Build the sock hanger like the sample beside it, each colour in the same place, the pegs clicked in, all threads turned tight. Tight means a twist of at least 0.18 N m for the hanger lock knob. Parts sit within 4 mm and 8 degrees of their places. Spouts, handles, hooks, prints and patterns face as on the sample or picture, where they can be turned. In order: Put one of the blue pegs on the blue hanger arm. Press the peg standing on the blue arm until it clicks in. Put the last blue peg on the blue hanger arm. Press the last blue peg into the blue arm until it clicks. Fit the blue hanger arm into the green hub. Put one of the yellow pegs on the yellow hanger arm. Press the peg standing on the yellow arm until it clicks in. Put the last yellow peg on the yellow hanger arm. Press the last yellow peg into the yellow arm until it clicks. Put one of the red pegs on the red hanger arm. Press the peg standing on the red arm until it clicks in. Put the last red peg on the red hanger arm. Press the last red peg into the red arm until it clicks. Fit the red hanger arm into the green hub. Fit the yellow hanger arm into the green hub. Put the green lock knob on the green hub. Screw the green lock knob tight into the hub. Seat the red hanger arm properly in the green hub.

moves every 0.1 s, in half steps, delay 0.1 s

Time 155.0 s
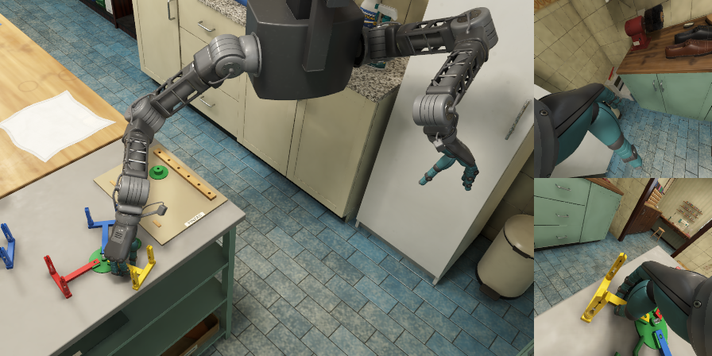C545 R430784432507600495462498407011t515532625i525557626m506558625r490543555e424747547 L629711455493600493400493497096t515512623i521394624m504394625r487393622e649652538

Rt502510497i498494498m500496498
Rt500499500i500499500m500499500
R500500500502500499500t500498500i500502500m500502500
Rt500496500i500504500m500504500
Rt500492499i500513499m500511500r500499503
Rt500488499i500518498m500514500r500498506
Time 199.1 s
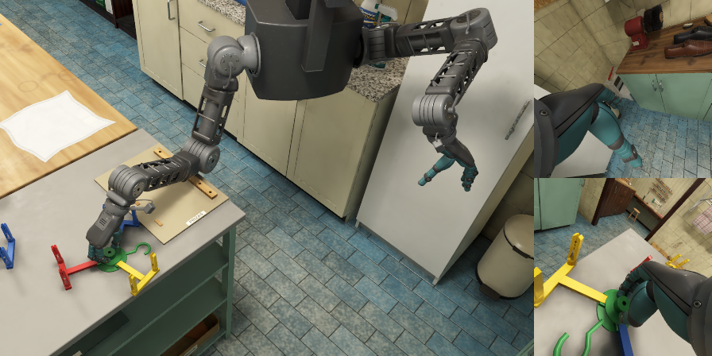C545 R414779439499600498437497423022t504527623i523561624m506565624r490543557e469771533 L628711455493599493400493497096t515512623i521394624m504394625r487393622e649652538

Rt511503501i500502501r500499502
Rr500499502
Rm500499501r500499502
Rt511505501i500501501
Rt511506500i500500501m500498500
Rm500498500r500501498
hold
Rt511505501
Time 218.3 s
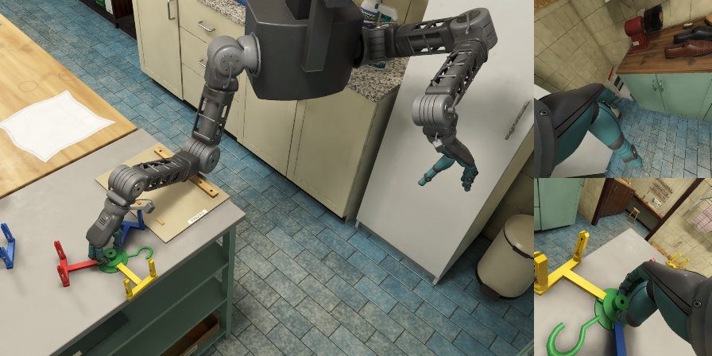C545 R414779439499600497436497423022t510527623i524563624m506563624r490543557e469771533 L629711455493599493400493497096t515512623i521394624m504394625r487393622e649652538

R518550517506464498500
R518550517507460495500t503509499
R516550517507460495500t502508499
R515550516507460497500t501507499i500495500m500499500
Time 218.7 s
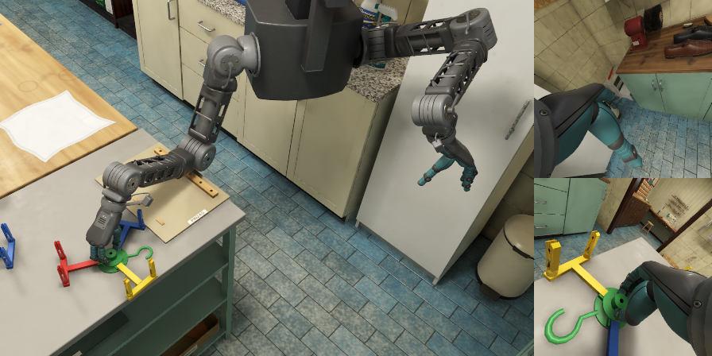C545 R415779440499600497459497409022t516527624i523566625m506563624r490543556e463771536 L628711455493599493400493497096t515512623i521394624m504394625r487393622e649652538

R513550516507460497500t499506499
R513552516507458497500
R513552516507458497500t497505499m501500500
R514552518508458499500t496504499i501495499m501501500r500500501
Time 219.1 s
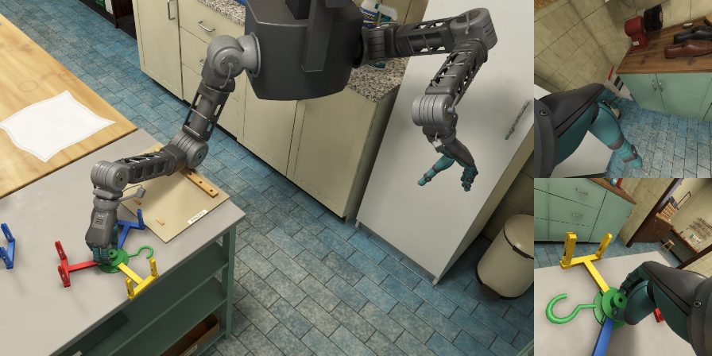C545 R414779440499600496482496402023t520527624i523566625m506562624r490543556e458769537 L628711455493599493400493497096t515512623i521394624m504394625r487393622e649652538

R512552519508458499500
R511552517508458499500r500499502
R510552515508458499500t495508499i500493500m500498500
R509552516508460499500t498514497i499490498m499495498
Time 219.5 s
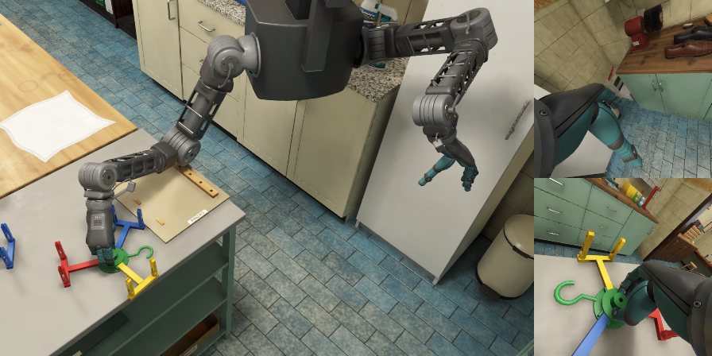C545 R415779439500600497510497401024t519527623i524567625m507564624r490543557e452766537 L629711455493599493400493497096t515512623i521394624m504394625r487393622e649652538

R509552518508472499500t497521494i499487497m499492497r500500499
Rt496519495i499488497m500495498r500501498
Rt496516496i499488498m500498499
Rt495514497i500489498
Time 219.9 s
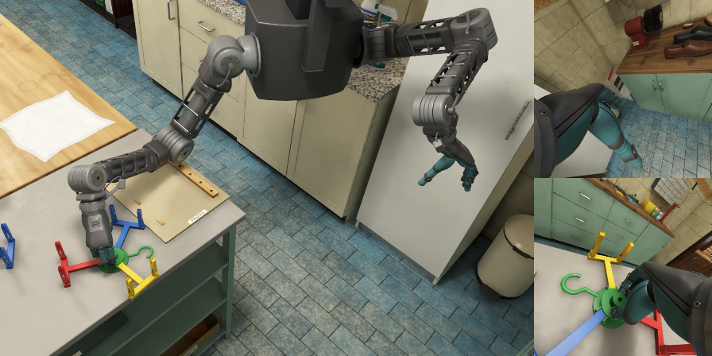C545 R414779439500600497528497404021t521527623i523568625m506560623r490542557e448764535 L629711455493599493400493497096t515512623i521394624m504394625r487393622e649652538

R509552518506496500500t495510498i500491499m500501500
R511552517506484500500t495509498
R515550516507470501500t495508499i500492499
R517550515507462501500t495507499r500500499
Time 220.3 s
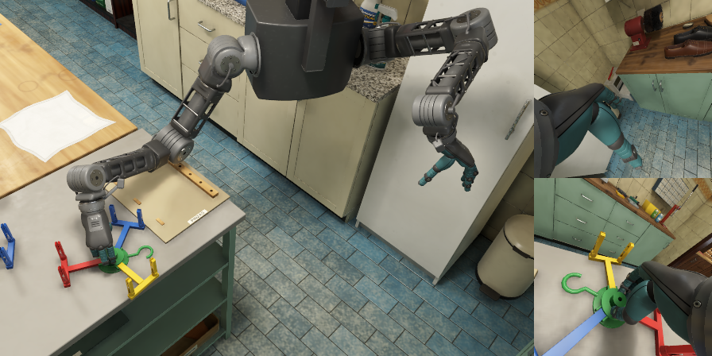C545 R414779439500600497532497405022t521528624i523568625m506561624r490543556e447763535 L629711455493599493400493497096t515512623i521394624m504394625r487393622e649652538

R518550517506460500500t495507499
R518552517506458500500
R518552517506458500500
R518552518506460500500t498507499
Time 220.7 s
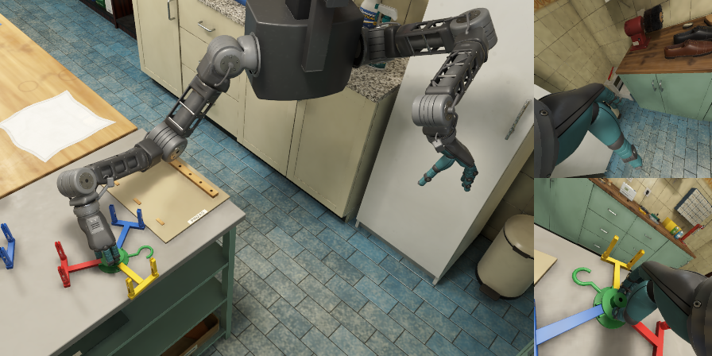C545 R415779439500600497556498417022t518527624i523567625m506562624r490543556e442759532 L628711455493599493400493497096t515512623i521394624m504394625r487393622e649652538

R516552519506462500500t499507499i500494499m500500501
R516552519506472500500
R515552520t500506499r500500501
hold
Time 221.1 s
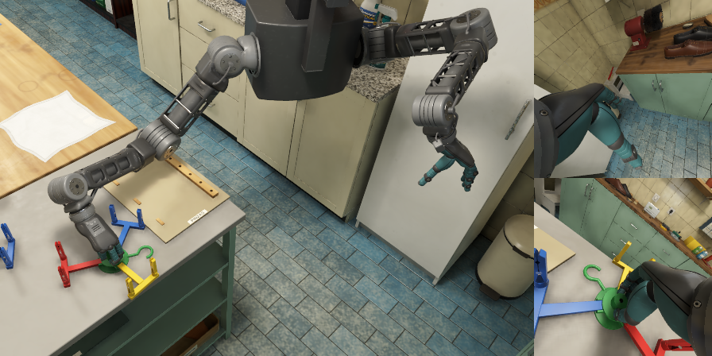C545 R415779439500600498575499434023t515527624i524566625m506563625r490543555e439754528 L628711455493599493400493497096t515512623i521394624m504394625r487393622e649652538

Rt501505500i500496500m500500499
R513552521504500498500r500500501
R512550519504512498500t501507499i500495500e520522511
R512548519506524498500m500499500
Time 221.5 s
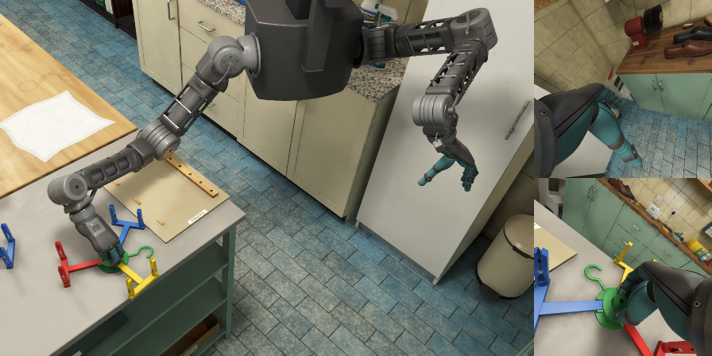C545 R415779439499600498575499434023t514526624i524566625m506563624r490543557e438754528 L628711455493599493400493497096t515512623i521394624m504394625r487393622e649652538

R512548519506532498500
R512550519504536500500
R514550518504536500500
R515550520506536500500t503505500i499497500m500499500
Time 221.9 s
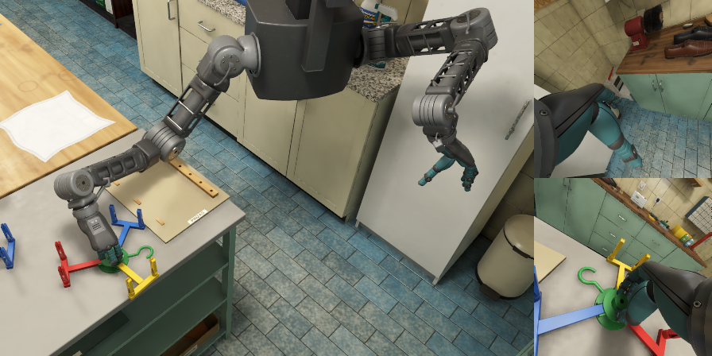C545 R416779439500600498559499420023t512527624i524565625m506564624r490543557e442759531 L629711455493599493400493497096t515512623i521394624m504394625r487393622e649652538

R515550520506536500500t504504500r500499501
R516552519506536500500t504503500i499498500m501500500r500499502
R516552519506536498500t504502500
R516552519506534498500m500501500r500499503
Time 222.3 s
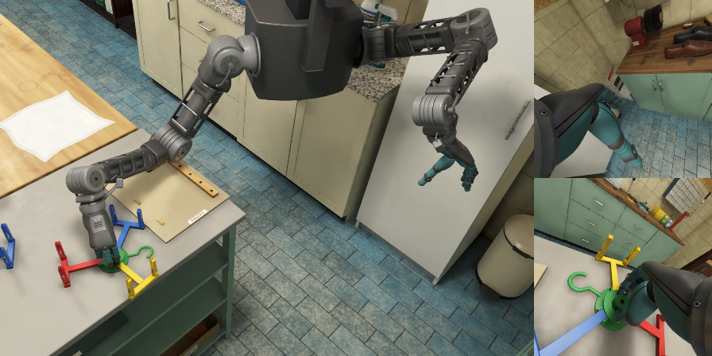C545 R416779439499600498536498407023t511526624i524564625m506564625r490542558e447763535 L628711455493599493400493497096t515512623i521394624m504394625r487393622e649652538

R516552519506524498500t505503500m499500500
Rt505506500i499497500m500498500r500500501
Rt506510499i499495499m500496499r500501498
Ri499494499
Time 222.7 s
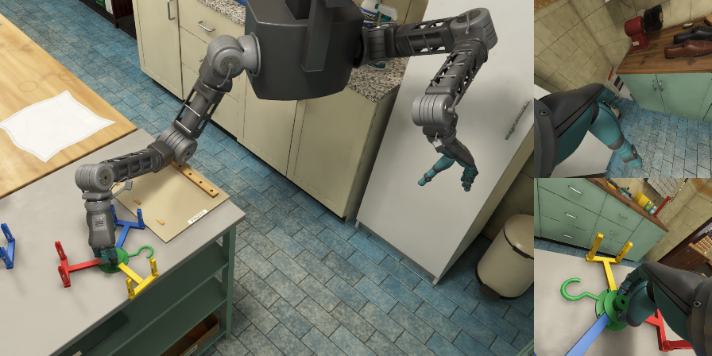C545 R416779439499600497520497402023t510526623i524564625m506565625r490541561e450765537 L628711455493599493400493497096t515512623i521394624m504394625r487393622e649652538

Rt506509499i500495499r500501497
R512544514506490498500t506508499m500497499
R506534510506478498500t505506500i500496500m500498500
R502520506506472498500t501503500i500498500m500499500
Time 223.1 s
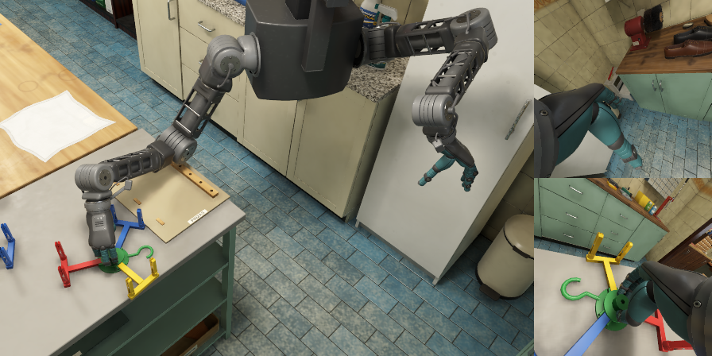C545 R416779439499600498524498403023t511527623i524565625m506564625r490543557e448764536 L629711455493599493400493497096t515512623i521394624m504394625r487393622e649652538

R500504500504470498500t498500500i500501500m500501500r500500501
R499498498502480499500t498497499i500503500m500504500
R499492498502492499500t498496499i500505500m500506500
R499474498t502492500i500509500m500510500r500499503
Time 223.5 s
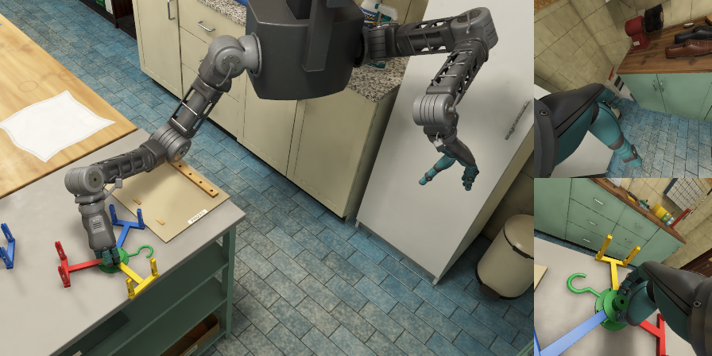C545 R416779439500600500539500408026t510525624i524566625m506565625r490543558e445761533 L629711456493600493400493497096t515512623i521394624m504394625r487393622e649652538

R499456498t503494501r500499505
R499464498t504497501r500498506
Rt503499501r500499505
hold
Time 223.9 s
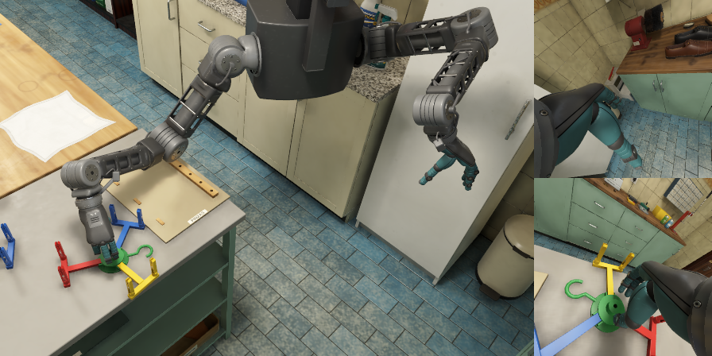C545 R416772439500600500540500408042t512518624i524575625m506575625r490541563e443759531 L629711455493600493400493497096t515512623i521394624m504394625r487393622e649652538

hold
Rt501500500
R502500499
R503500497 B501500498
R507502495500498500500 B501500497
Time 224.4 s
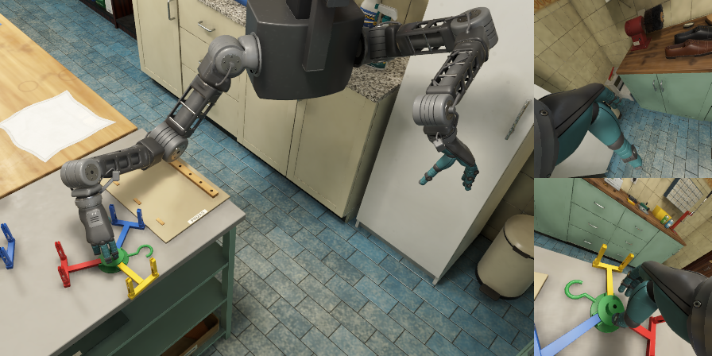C545 R416772439500600501540500408042t515518624i524575625m506575625r490541565e443759531 L629711455493600493400493497096t515512623i521394624m504394625r487393622e649652538

R507500491 B501501495
R511500491500498500500 B500501494
R513502490500496500500e509502490 B501501493
R514502488 B502500492
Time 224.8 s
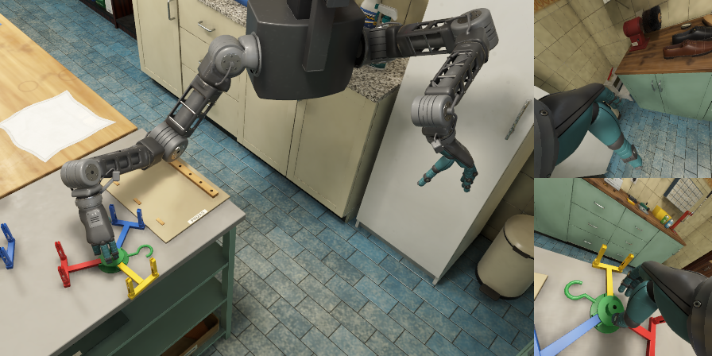C545 R416772439500600501540500408042t515518624i524575625m506575625r490541565e443758531 L628711454493600493400493498096t515512623i521394624m504394625r487393622e649652537

R517500482500496500500 B502501490
R518498482500496500500 B501502489
R524502484500494500500 B502501488
R525502481500494500500 B502501487
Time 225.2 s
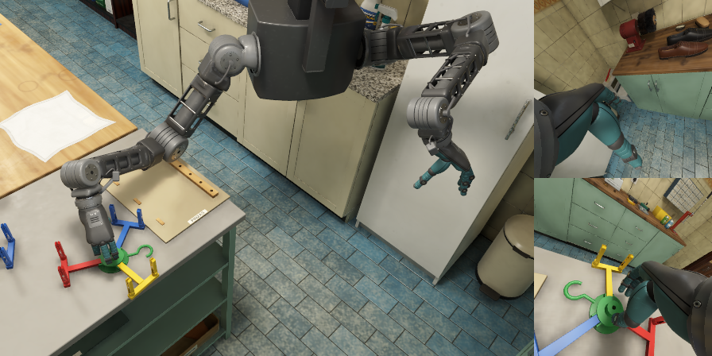C545 R416772439500600501540501408042t515518624i524575625m506575625r490541565e443758531 L625711451493600493400493501096t515512623i521394624m504394625r487393622e648652533

R524498473498494501500 B502502486
R530502477500494500500 B503501484
R531502476500494500500 B503501483
R529498471500492500500 B502502482
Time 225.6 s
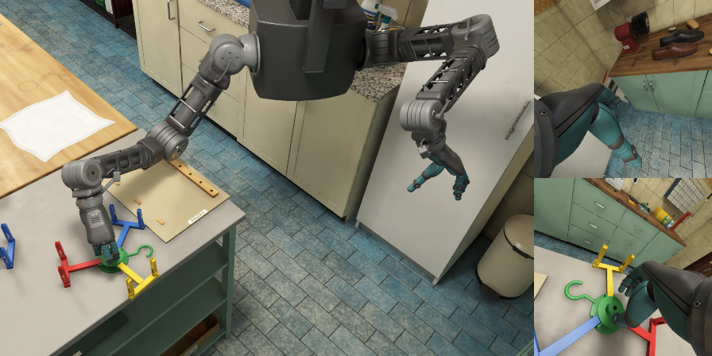C545 R416772439500600501540501409042t515518624i524575625m506575625r490541565e443758531 L620711447493600494400493505096t515512623i521394624m504394625r487393622e646652528

R534500471499492498500 B502503482
R538502472499492498500 B503503481
R539500469500492500500 B504502480
R536498466500492500500 B504502479
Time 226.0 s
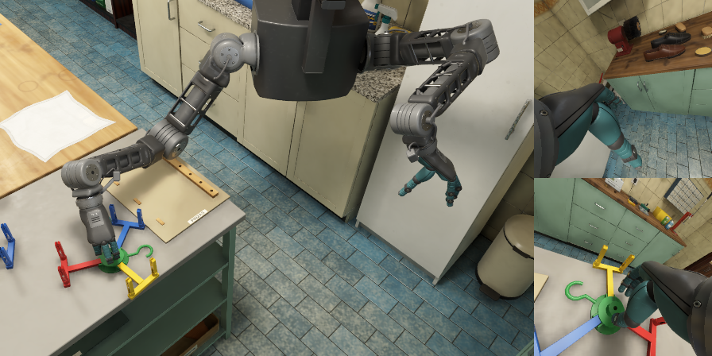C545 R416772439500600500541500409042t515518624i524575625m506575625r490541565e443757532 L613711443493600494401493511096t515512623i521394624m504394625r487393622e644652522

R538500465500492500500 B503503478
R542502466500490500500 B503503477
R542502466500490500500 B503503477
R539498463498490501500 B503503477
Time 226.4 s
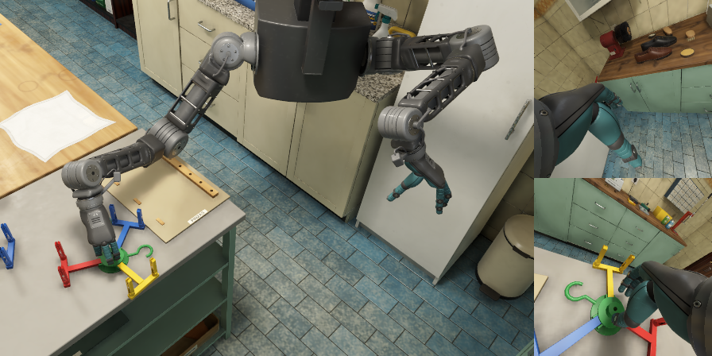C545 R417772439500600501541501409042t515518624i524575625m506575625r490541565e443755532 L605711437492600495402493517096t515512623i521394624m504394625r487393622e641652514

R541500464500490500500 B504503476
R545502462500490500500 B504503475
R544498459500490500500 B503504475
R544500460500490500500 B503504475
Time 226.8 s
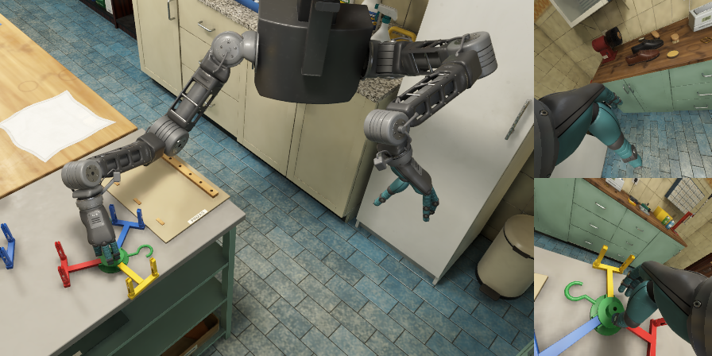C545 R416772438500600501541501409042t515518624i524575625m506575625r490541565e444753532 L596711432492600495403493524096t515512623i521394624m504394625r487393622e638652506

R543502463500490500500 B503503475
R544500459498490501500 B503503475
R544498459499490498500 B503504475
R545500462499490498500 B503504475
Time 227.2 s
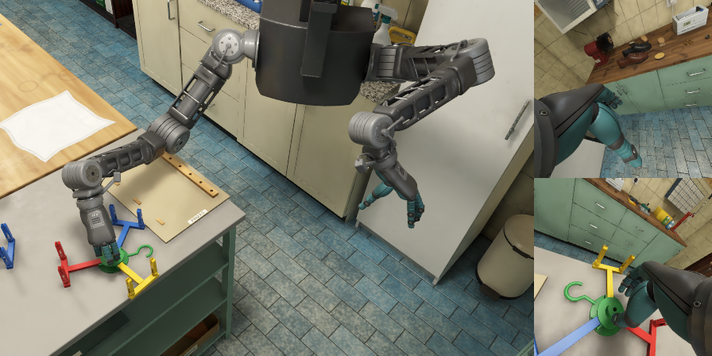C545 R416772438500600500541500409042t515518624i524575625m506575625r490541565e445750533 L585711427491600496406493533096t515512623i521394624m504394625r487393622e632652496

R545500462500490500500 B503504475
R543500461500490500500 B503504476
R540500460500490500500 B503504476
R541500462500490500500 B503504476
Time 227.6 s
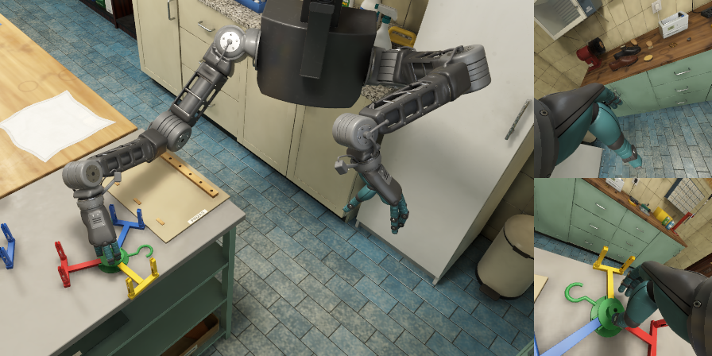C545 R417772438500600500541500409042t515518624i524575625m506575625r490541565e446748533 L575711423491600497408493539096t515512623i521394624m504394625r487393622e627652489

R541498462500490500500 B503504476
R539500463500490500500 B503504477
R539500463500492500500 B502503478
R538500465498492501500 B502503478
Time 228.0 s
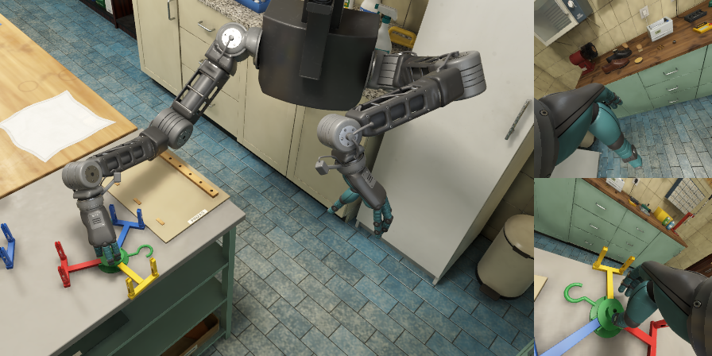C545 R417772438500600501541500409042t515518624i524575625m506575625r490541565e447745533 L567711421491600497411493545096t515512623i521394624m504394625r487393622e624652484

R535500469498492501500 B502503479
R534500467500492500500 B502504480
R534500467500492500500 B502504481
R533500469500492500500 B502503481
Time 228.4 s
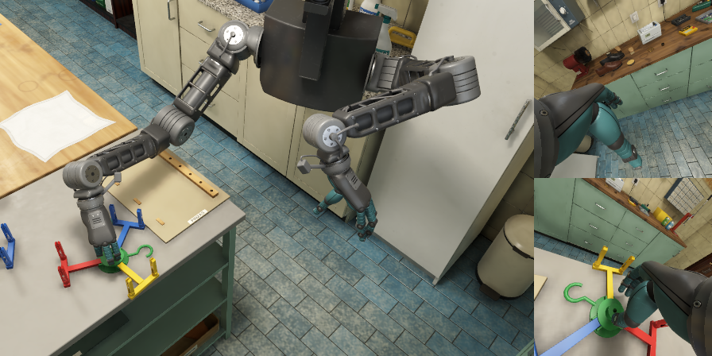C545 R417772438500600500541500409042t515518624i524575625m506575625r490541565e449743533 L558711419491600498414493551096t515512623i521394624m504394625r487393622e619652479

R527500472500492500500 B501503482
R526500474500494500500 B501503483
R529500475500494500500 B501502485
R524500475500494500500 B501502486
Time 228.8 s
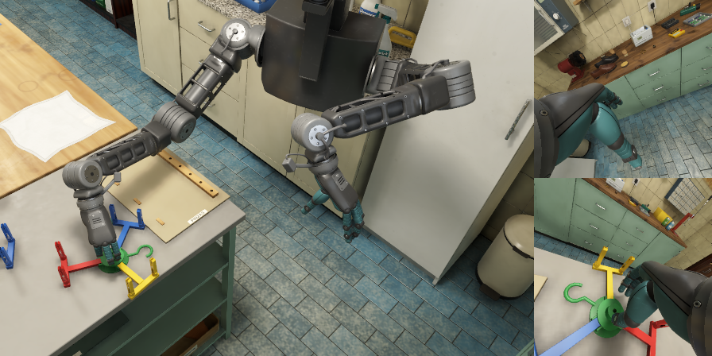C545 R417772438500600500541500409042t515518624i524575625m506575625r490541565e450739533 L550711418491600498417493556096t515512623i521394624m504394625r487393622e614652473

R520498479500494500500 B501502487
R520500481500496500500 B501502488
R518500482500496500500 B501502489
R515500483500496500500 B501502490
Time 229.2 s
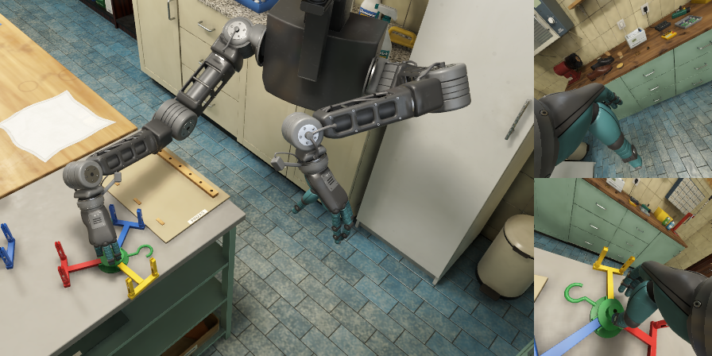C545 R417772438500600501541500409042t515518624i524575625m506575625r490541565e451736533 L545711418491600499419493559096t515512623i521394624m504394625r487393622e611652471

R514500486500496500500 B500502492
R513500488 B500501493
R510500492500498500500 B501501494
R503498492 B500501496
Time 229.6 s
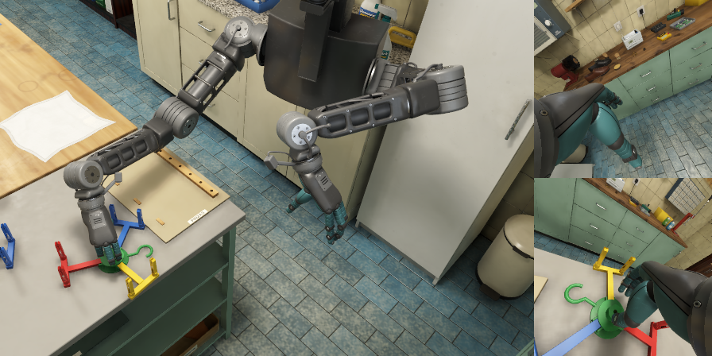C545 R417772438500600501541501409042t515518624i524575625m506575625r490541565e451735533 L542711418491600499421493561096t515512623i521394624m504394625r487393622e609652469

R504498494 B500501497
hold
hold
hold
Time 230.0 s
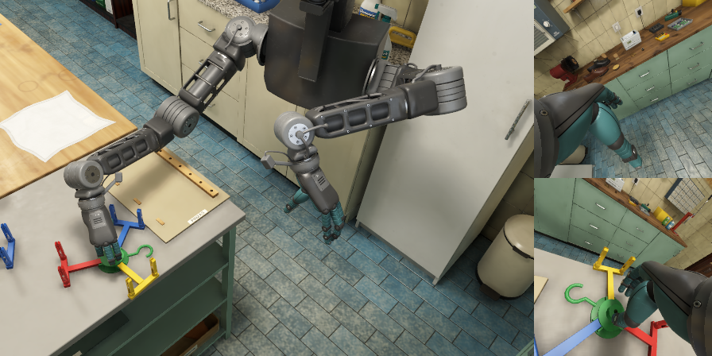C545 R417772438500600501540501408042t515518624i524575625m506575625r490541565e452734533 L541711418490600499421493561096t515512623i521394624m504394625r487393622e609652469

hold
hold
Lt517491502i501493497m500497500
Lt548461497i502480490m500484497r499492498
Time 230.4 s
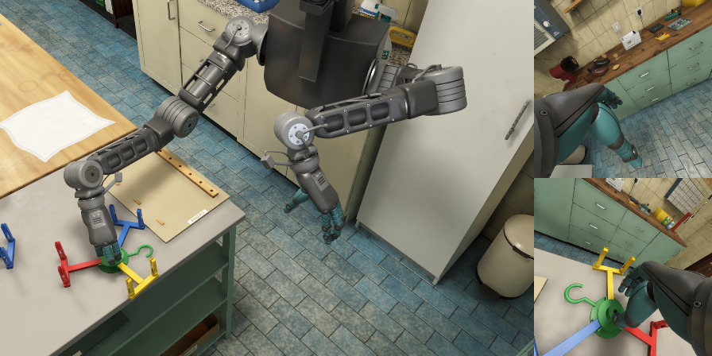C545 R417772438500600501540501408042t515518624i524575625m506575625r490541565e452734533 L541711418490600499421493561096t515512623i521394624m504394625r487393622e609652469

Lt560431479i504471482m500471491r498479491
Lt539411459i505469476m500462481r496474486
Lt500419455m500470481r496473481
Lt481449470m501484488r497483486
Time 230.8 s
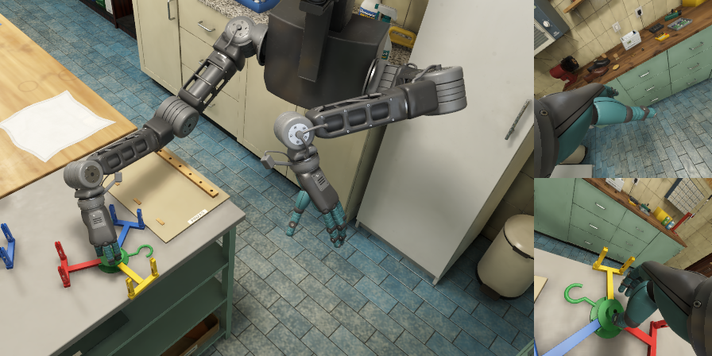C545 R417772438500600501540501408042t515518624i524575625m506575625r490541565e452734533 L540711418490600499421493561058t580434597i525364605m504359613r485370611e609652469

Lt482478488i500497496r499494495
Lt493497500i497507507m500507506r500502502
Lt494511508i491536523m499541520r501522515
Lt488526512i492569525m500589506r504572513
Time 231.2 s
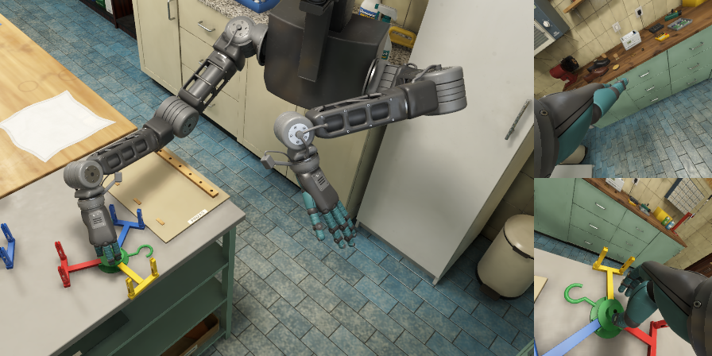C545 R417772438500600501540501408042t515518624i524575625m506575625r490541565e452734533 L540711418490600499421493561028t561400577i525362604m505350606r483360603e609652469

Lt477539508i495579514m502595468r506595478
Lt467545495i498553502m502563451r506573451
Lt475531494m502521462r503531454
Lt486517496
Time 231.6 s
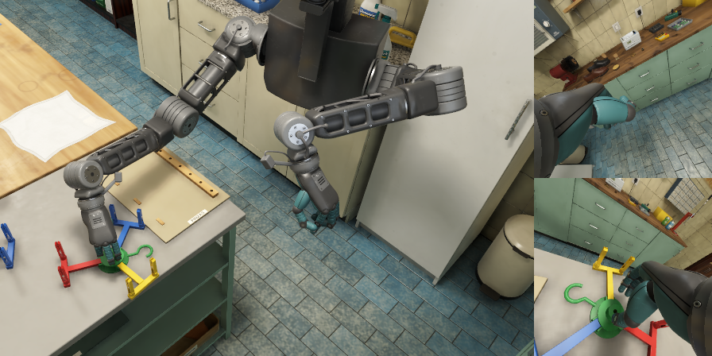C545 R417772438500600501540501408042t515518624i524575625m506575625r490541565e452734533 L540711418490600499421493561000t537436587i517442627m505453589r489456590e609652469

Lt494507498i500504499m500501496r500501493
R500502500 L498502501500502500500t497504498i501504499r500500496
R495512509500498500500 L485508506499512498500i501504499
R489522515 L468516511498522494500i501503499
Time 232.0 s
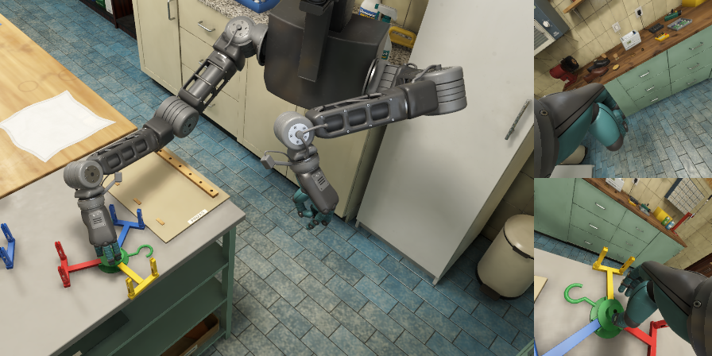C545 R417772438500600501540501408042t515518624i524575625m506575625r490541565e452734533 L540711418490600499422493562000t522455581i517449625m506456575r490460568e609652469

R490524513500498500500 L455522516497530493500
R495520504 L449526518495534493500i500502500
R500516500 L448526517495536493500
R502514499 L448528517495538493500e473502502
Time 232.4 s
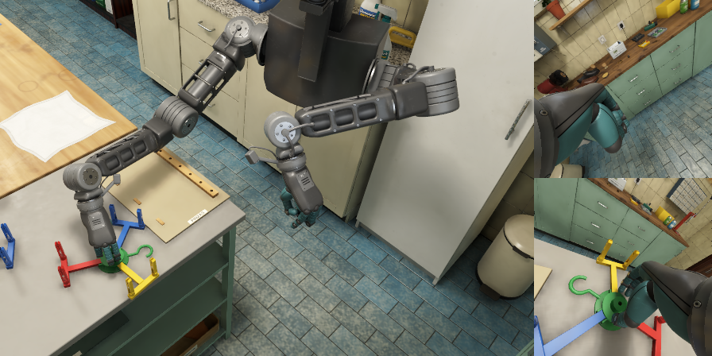C545 R415777440500600501541501409042t515518624i524575625m506575625r490541565e451735534 L532715421495600498436498577000t521456581i518452625m506456575r490460567e604653468

L449528518493538494500e474500504
L447526519493538494500
L449526518493536494500
L449528518493536494500
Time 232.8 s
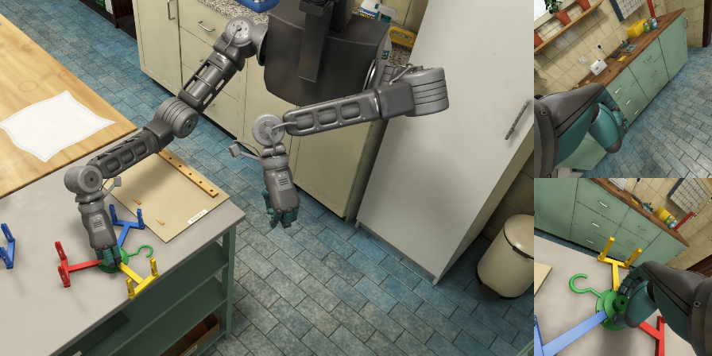C545 R415778440500600501542501409042t515518624i524575625m506575625r490541565e451736534 L519722425499600494463505593000t521456580i518454624m506456575r490460567e597654469

L449528518492536497500
L447528519492538497500e478506500
L447526519492538497500e477504503
L449528518492536497500e480510499
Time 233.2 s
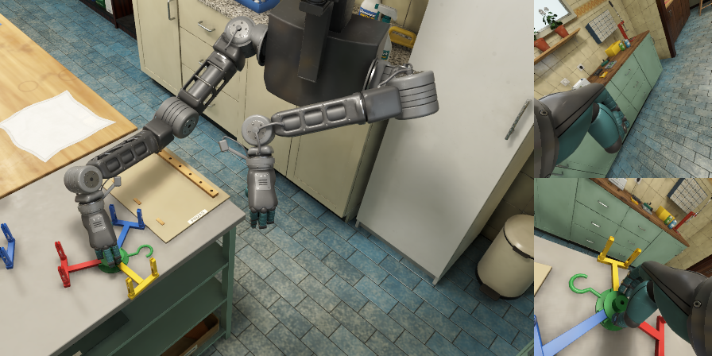C545 R415778440500600501541501409042t515518624i524575625m506575625r490541565e451736534 L510727428501599490486510598000t521456580i518454624m506456575r490460567e593656469

L451528518491536499500e488528487
L450528520491538499500e491536482
L449528518491538499500e494544479
L449526518491536499500e491540484
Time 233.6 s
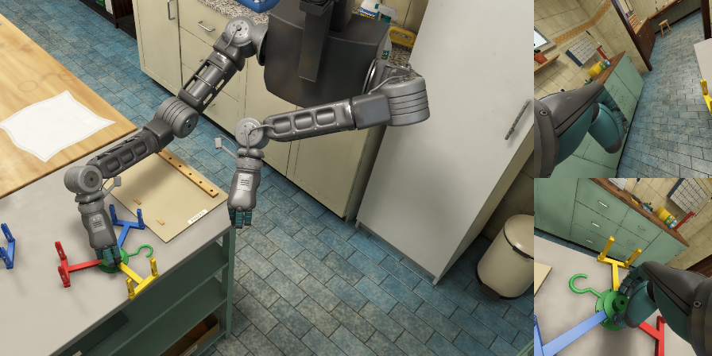C545 R415778440500600501541501409042t515518624i524575625m506575625r490541565e451736534 L499733432499599483514517598000t521456580i518454624m506456575r490460567e590661467

L449526518492536501500e488528492
L450528520490538502500e487522494
L449528518491538504500e493536488
L449528518493536503500e495542487
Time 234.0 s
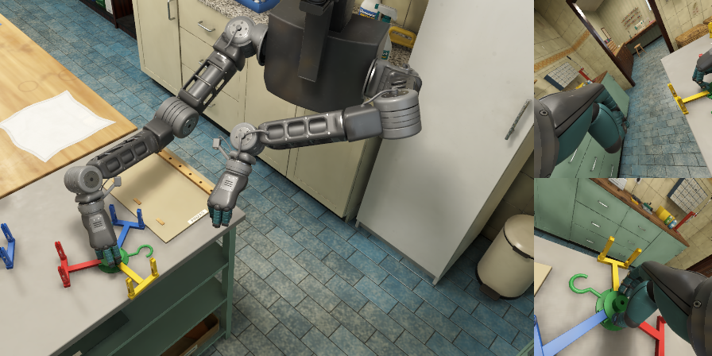C545 R415778440500600501541501409042t515518624i524575625m506575625r490541565e451736534 L487739436494597477540523589000t521456580i518454624m506456575r490460567e587667464

L451528518493536503500
L451530518491536504500
L449530518491536506500
L448530517491538506500
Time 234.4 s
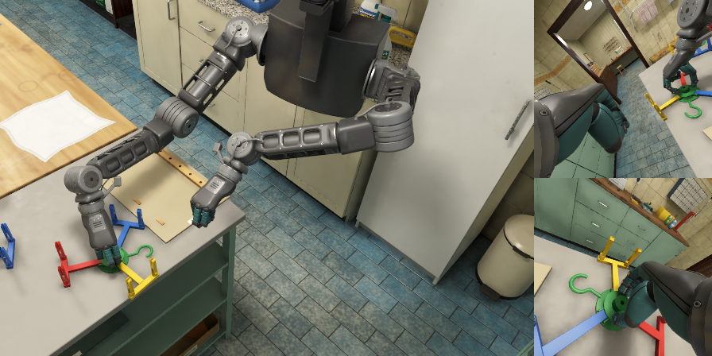C545 R415778440500600501541501409042t515518624i524575625m506575625r490541565e451736534 L476745440486596474562529573000t521456580i518454624m506456575r490460567e585675463

L448532517491538506500e485526500
L448534517493536505500
L445538518494536507500
L443540514494536507500
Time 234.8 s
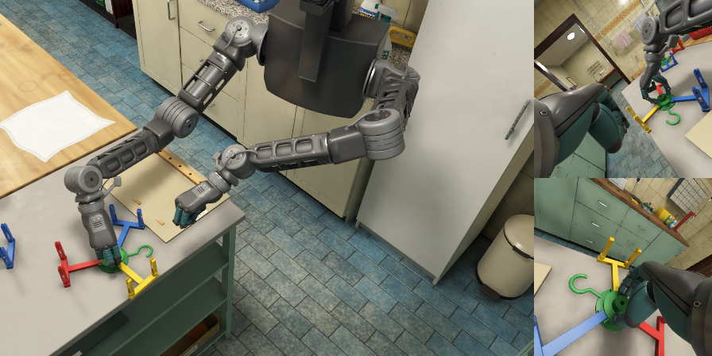C545 R415778440500600501541501409042t515518624i524575625m506575625r490541565e451736534 L465752444475593474578535552000t521456580i518454624m506456575r490460567e580681463

L443544514495536509500
L442546513495534509500
L442552511497530508500
L445554509496526506500
